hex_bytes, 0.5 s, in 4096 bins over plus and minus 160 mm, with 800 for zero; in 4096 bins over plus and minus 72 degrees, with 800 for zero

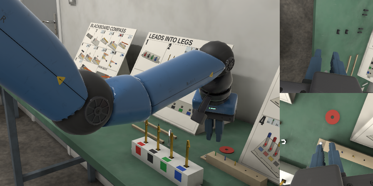R 188 338 721, 14 93 34, 92 1 -40, 13. L -278 259 900, 32 90 30, 77 -43 47, 22. Base. Camera 416, 0 30 95, 100 0 0

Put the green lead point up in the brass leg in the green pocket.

7D18568AD8048017E9DD5800800800800800800C4A800800800
